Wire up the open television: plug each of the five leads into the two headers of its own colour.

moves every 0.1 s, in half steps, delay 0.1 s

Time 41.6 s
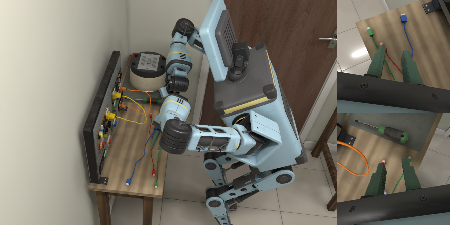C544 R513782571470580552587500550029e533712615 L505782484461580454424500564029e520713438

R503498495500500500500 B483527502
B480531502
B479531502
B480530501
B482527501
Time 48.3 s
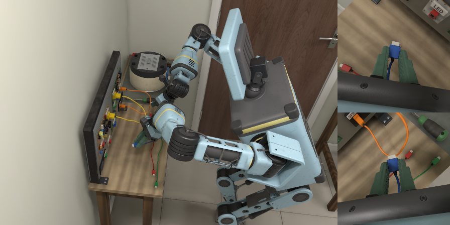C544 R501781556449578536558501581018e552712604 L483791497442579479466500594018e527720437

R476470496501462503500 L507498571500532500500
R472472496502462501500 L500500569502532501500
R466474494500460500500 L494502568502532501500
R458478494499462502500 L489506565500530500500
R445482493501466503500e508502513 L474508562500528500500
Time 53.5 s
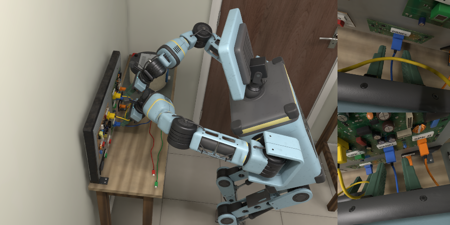C544 R469765554437577506511501599029e555711608 L465789528438578504506500600029e528728457

R557478522501530498495e518482512 L547476445499464497493
R554490523501532498500e512494510 L546488439501460498500e501468479
R554496520498534499500e505506510 L546498437498460499500
R553500518498534499500e502508508 L546502437498460499500
R554508516501532498500e502498501 L546506439498458499500
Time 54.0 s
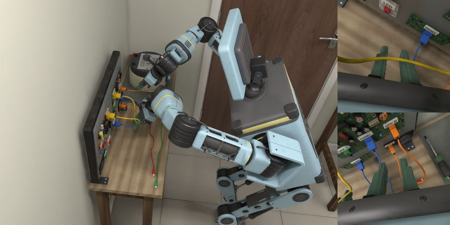C544 R484758560441578522537501593024e559707611 L478783514440579485475499597022e529718450

R552506515501532498500 L546506439498458499500
R553506513499532497500 L546506439499460497503
R553510513499532497500 L547508442501460498500
R552518512499532497500 L546508444500460500500
R550524511498532499500 L545510446498460499500
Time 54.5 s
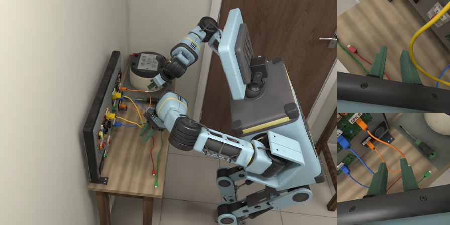C544 R499760564451579538562501578024e560706611 L491784498450579465441499581025e529716445

R548532510500532500500 L543512449499462497500
R545542508501534498500e485506486 L539512451499462497500
R537552505499532497500e481510481 L533514457500460500500e501498491
R531562503499532497500e478512479 L527518462500460500500e504488500
R524572506499532497500e475522477 L520518470500460500500e501496503
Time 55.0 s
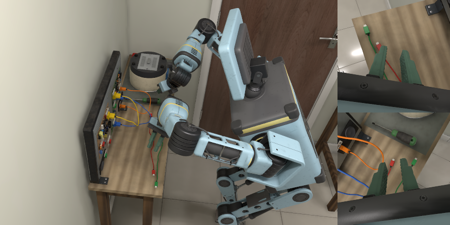C544 R511770566465579551583501556024e557708609 L501787484466579449416500555025e528717440

R513576509500532500500e473532480 L512518474500460500500
R506580509498532499500e471544482 L508522477499460497500
R499580509498532499500e471550482 L503524481501462498500
R490578508498532499500e473550480 L501528484500462500500
R478572508500532500500e473552475 L501534487500462500500
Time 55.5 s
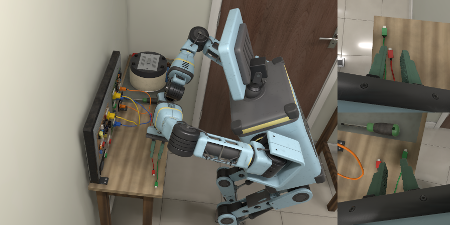C544 R514790569482579558596500529024e550717603 L505793477487580441402500521025e527720440

R462564504500528500500 L500544493501466498500
R442554501500520500500 L494556501500474500500
R436538499499512502500 L492552505500484500500
R450520501 L494540506
R469506499 L496522502
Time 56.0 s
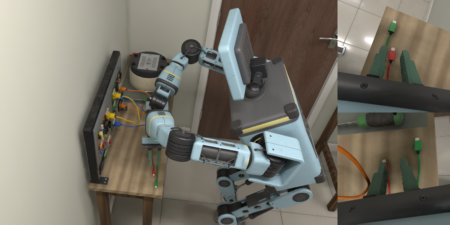C544 R503806569496580560600500507024e543730595 L504805476504580440400500494025e526730443

R488500500
R497500501
hold
hold
R498508499 L500510500
R497518501501502498500 L500522500500498500500
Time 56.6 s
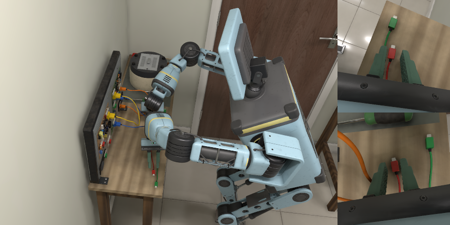C544 R499807569496580560600500507024e542731594 L503808476504580440400500494025e526732444

R497528501 L499528502
R498532499498502499500 L499526502501498503500
R500528500 L500518500
R500522500500500500500 L500510500500500500492
L500510500
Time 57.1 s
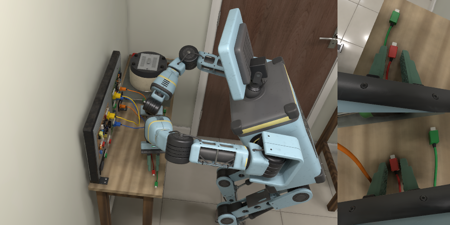C544 R498813569497580560600500505024e541736592 L503814476504580440400499492025e525735445

R500504500 L500514500
hold
hold
hold
R500502500500500500476 L500506500500500500483
hold
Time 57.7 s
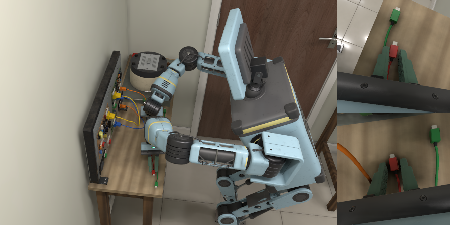C544 R498814569497580560600500505024e541737592 L503815476504580440400500492017e525737445

L500506500502500501500
hold
hold
hold
R497490501 L498494499
R499474502 L498478499
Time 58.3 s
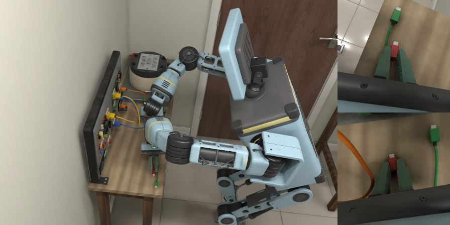C544 R498814569497580560600500505013e541737592 L504815476505580440400500493013e525737445

R509452501500494500500 L507456497500506500500
R520440499500488500500 L519440496500514500500
R527444496500480500500e516454527 L528444497500524500500
R530456493500474500500 L531456496498532499500
R530464491501470498500 L530464491497536501500
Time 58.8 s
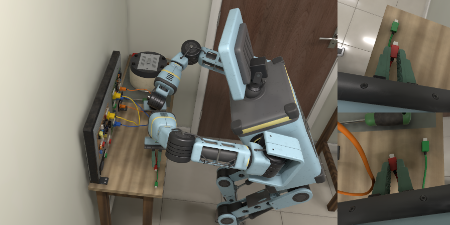C544 R502803569491580559599500514013e544729597 L507804476498580440400499503013e526728441

R527468484501470498500 L524466485497536501500e509456475
R516468475500470500500 L514466475498538499500e511456469
R504470464500470500500 L501468469500536500500
R493472452500470500500 L491468470500536500500
R486478444500470500500 L484470473498536499500
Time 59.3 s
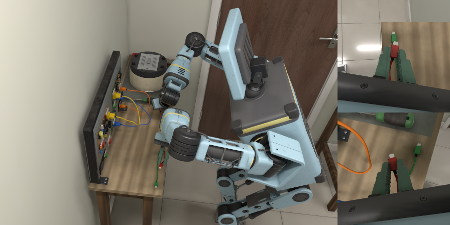C544 R507794564475580555591500541013e547721600 L512795471477579443407499536013e528717433

R482480439500470500500e490484467 L478468479498536499500
R481484438500470500500e489484462 L476468482499536502500
R479488434500470500500e489488462 L474468485499536502500
R478490431499470502500 L470468490500536500500
R478492427499470502500 L468468494500538500500
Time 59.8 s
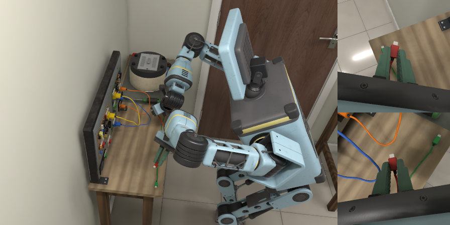C544 R502789548461580546576499565013e544717591 L506786465459579453424500565013e532710422

R477494425499470502500 L465466499499538502500
R473498423500470500500e487502454 L463466502499536502500
R472500422500470500500e488502452 L461468506500536500500e515496462
R469502423499470502500e489504455 L459468509502538501500e513510458
R467504426499470502500e491510459 L456472510501538503500e511514462
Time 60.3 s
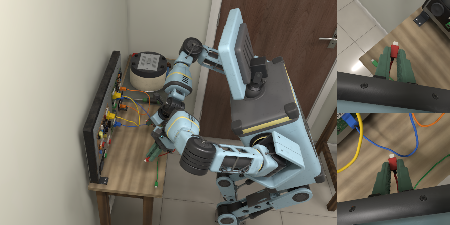C544 R496788528450580534556500583013e541718579 L497777465446578469451500587013e537707411

R462504433501468503500e492512461 L452474515501536503500
R460508436499468502500e493514467 L450478518500536500500
R458510444499470502500 L446480520500538500500
R456512450500470500500 L446484520499538502500
R452514457500470500500 L444490521501536503500
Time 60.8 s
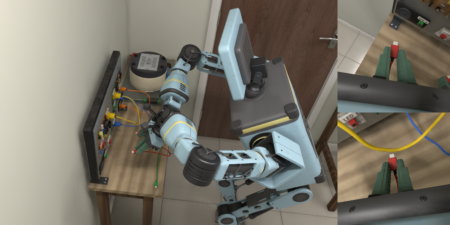C544 R486790510442579518530500595013e539721570 L484771469438578489483500599013e539709404

R446516462499472502500 L440494523502534501500
R436518473499480502500 L433500523500524500500
R433520483499488502500e495528471 L428504520500514500500e482512529
R444516495 L441508517e483508530
R464510501 L461506508
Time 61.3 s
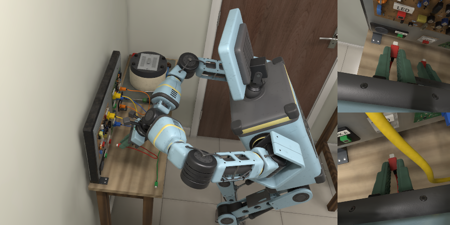C544 R470794501439579506510500600013e537729564 L467770475437578505508500600013e537713406

R483504501 L483504504
hold
R500500500
hold
hold
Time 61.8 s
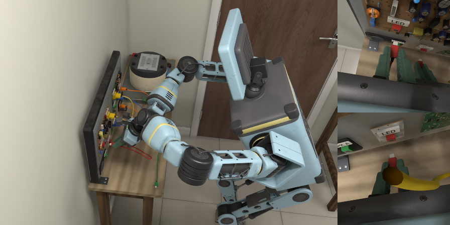C544 R465796500439579505509501600013e537731561 L462771476437578506509500600013e535714408

hold
R490498505 L489498498
R478496508 L479496496
R474496507501500498500 L475498498
R478498505 L478498500
R483498504 L484498499
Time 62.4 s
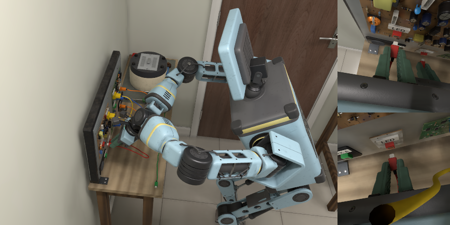C544 R462795502439579505509500600013e537732561 L458770476437578505509500600013e535714409

R487498501 L487500501
R487500501 L486500503
R482500502 L482500502500502500500
R472500503 L470500502
R463500505 L462500504
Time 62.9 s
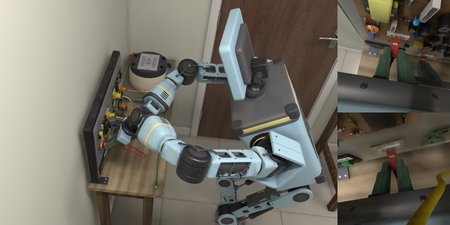C544 R459795502440580505509500600013e537734559 L456770476438579505509500600013e534715411

R469500504 L466500502
R473500504 L470500502
R483500504 L483500501
R494500501 L493500500
R501500503e498488506 L498500499
